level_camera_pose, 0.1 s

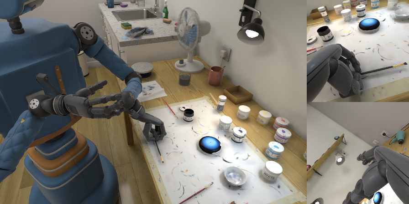R -131 317 493, 84 -14 52, 52 -3 -85, 96, tips 17 -13 122, 29 106 123, 6 107 125, -18 107 121. L 4 630 582, 8 91 -41, -91 -10 -40, 0, tips 17 -37 107, 24 -51 109, 6 -44 73, -13 -40 65. Camera 1384, -1 59 81, 100 1 0
R467579373584486552552497415096t500500500i500500500m500500500r500500500 L501658395508591459409490460000t500500500i500500500m500500500r500500500

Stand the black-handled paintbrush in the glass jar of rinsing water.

L501655395508591459409490460000t500498499i500504498m500500497r500500497
